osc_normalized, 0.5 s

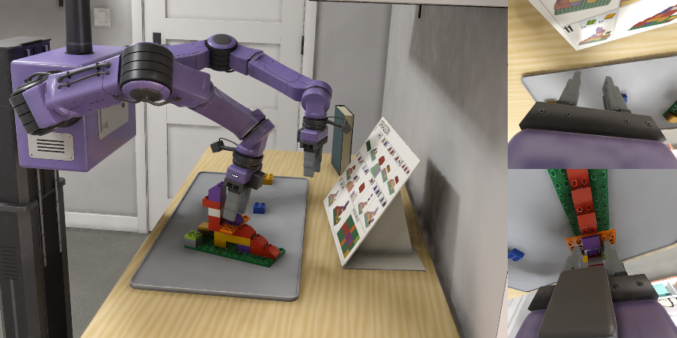R 448 -76 106, -20 6 -98, -27 -96 0, 42. L 606 268 112, 0 0 -100, -28 -96 0, 42. Base. Camera 688 -1427 655, -14 94 -31, 99 15 3

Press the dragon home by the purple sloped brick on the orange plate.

[0.002, -0.002, -0.026, 0.002, -0.013, -0.001, 0.10, 0.000, 0.000, 0.000, 0.000, 0.000, 0.000, 0.10, 0.000, 0.000, 0.000]
